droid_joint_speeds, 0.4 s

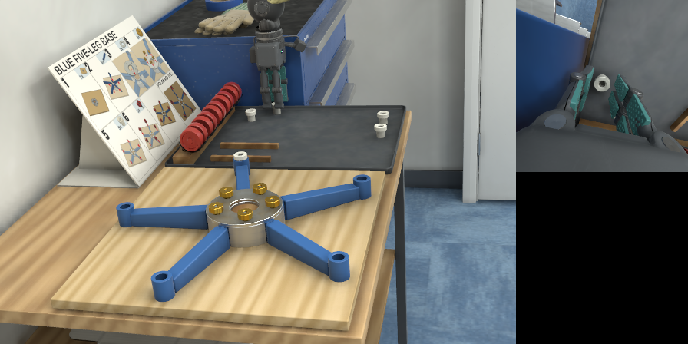R joints 124 48 10 75 -46 -52 1, 769 -670 48, 0 0 -100, 10 99 0, 38. Torso joints 624. Base. Camera 481 1058 657, 18 -89 -42, -98 -15 -10

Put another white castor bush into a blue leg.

[-0.03, 0.00, 0.01, -0.02, 0.01, 0.00, -0.01, 0.66, 0.000, 0.000, 0.000, 0.000]
